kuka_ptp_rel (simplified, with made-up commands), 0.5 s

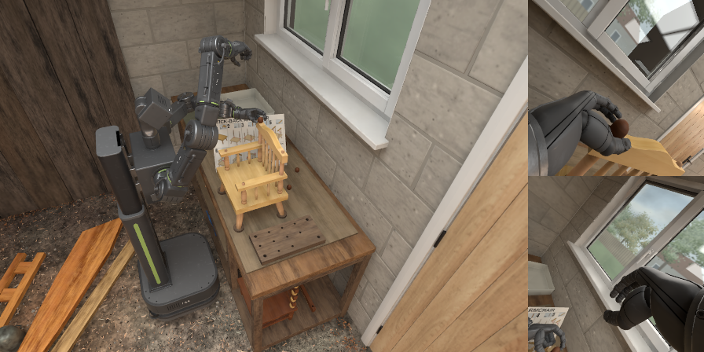R joints 152 17 -87 54 116 -74 17, 449 -9 738, 39 28 -88, 70 52 48, 21, tips 12 23 104, 18 56 105, 3 57 105, -11 57 102, -23 58 92. L joints 89 52 -76 118 29 -27 149, 551 30 423, 19 -98 -5, -98 -19 -7, 34, tips 13 -16 105, 20 -62 105, 6 -63 106, -8 -33 53, -18 -33 48. Torso joints 613. Base. Camera 65 -1153 1243, 29 67 -68, 92 -38 2

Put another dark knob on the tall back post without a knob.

R: PTP_REL {A1 0.05, A2 -0.02, A3 0.01, A4 0.04, A5 -0.01, A6 -0.01, A7 0.06}
R: GRIP(21.3)
L: PTP_REL {A1 7.82, A2 3.68, A3 -1.62, A4 1.27, A5 10.83, A6 0.20, A7 -4.40}
L: GRIP(39.1)
L: SET_thumb({thumb_x -0.1, thumb_y 2.5, thumb_z 0.0})
L: SET_index({index_x 0.0, index_y -2.7, index_z 1.0})
L: SET_middle({middle_x 0.0, middle_y -1.6, middle_z 0.0})
L: SET_ring({ring_x 0.0, ring_y -0.9, ring_z 1.1})
L: SET_little({little_x -0.3, little_y -0.9, little_z 0.5})
